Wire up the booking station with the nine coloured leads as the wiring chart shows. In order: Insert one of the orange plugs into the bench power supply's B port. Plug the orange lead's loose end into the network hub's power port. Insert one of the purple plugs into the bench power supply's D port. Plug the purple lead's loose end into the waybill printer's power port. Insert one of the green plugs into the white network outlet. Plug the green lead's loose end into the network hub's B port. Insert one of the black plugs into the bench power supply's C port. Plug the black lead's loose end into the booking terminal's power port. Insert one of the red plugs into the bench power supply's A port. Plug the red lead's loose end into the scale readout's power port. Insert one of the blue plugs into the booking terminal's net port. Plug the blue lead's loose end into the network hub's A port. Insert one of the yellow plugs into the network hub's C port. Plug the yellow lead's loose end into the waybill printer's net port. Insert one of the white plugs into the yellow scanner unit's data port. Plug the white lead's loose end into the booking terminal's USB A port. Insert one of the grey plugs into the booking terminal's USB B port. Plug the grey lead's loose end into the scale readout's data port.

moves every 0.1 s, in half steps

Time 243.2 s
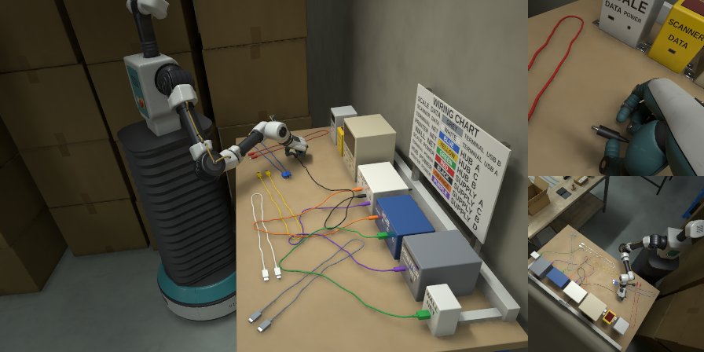C534 R516711606489593534596500529012t517528607i517567608m507544574r490540566l479539559e433672533

R496532508
R498518504
R498508501
R498504501500500500500
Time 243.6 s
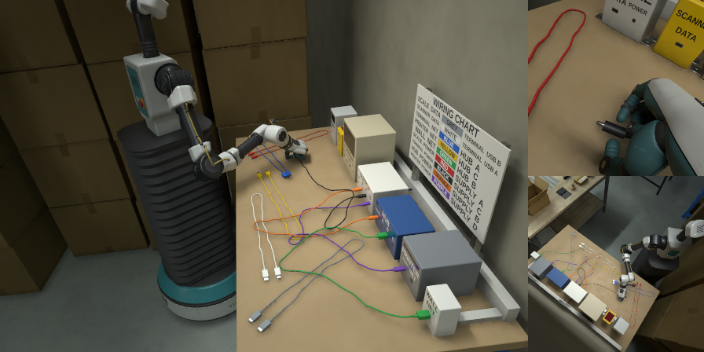C534 R516714607490593534596500529012t517528606i517567608m507544574r490540566l479539559e431676537

Ri500499500
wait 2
Rt500505500i501495500
hold
Ri501495500
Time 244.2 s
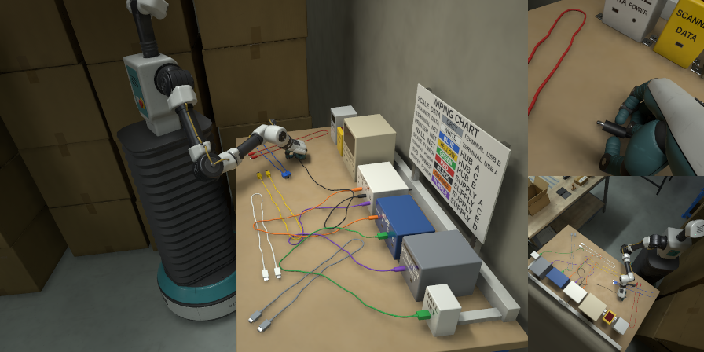C534 R516714607490593534596500529007t518531606i518562608m507544574r490540566l479539559e431676537

Ri500495500
Ri500495500
Rt499498501i500495501
Rt499497500i500495500
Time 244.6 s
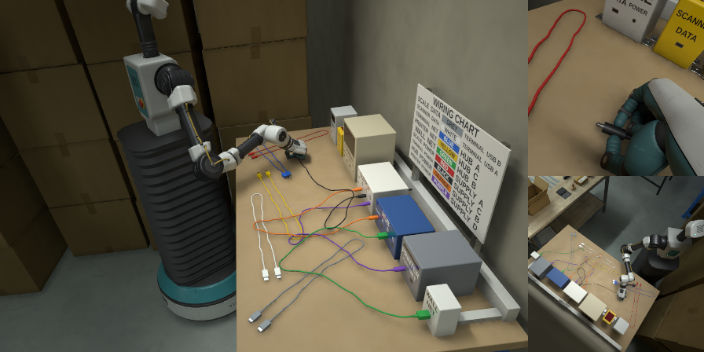C534 R516714607490593534596500529004t518531606i518557608m507544574r490540566l479539559e431676537

Rt500503499i501497499m500500499
Rt500509497i501495496m500500497r500500497l500501498
Rt501513495i502492495l501500497
Rm500500497r500500497l501501497
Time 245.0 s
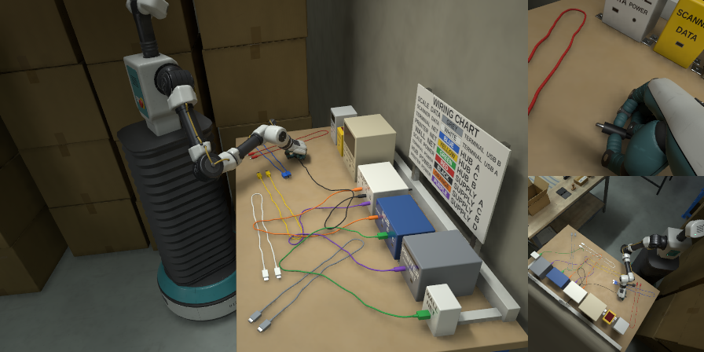C534 R516714607490593534596500529001t518534605i519556607m507544572r490540563l479539557e431676537

Rt501511496i502490495m500500497r500500497l501501498
Rm500500497r500500497l501501498
Rm500500497r500500497l500500498
Rm500500497r500500497l500500498
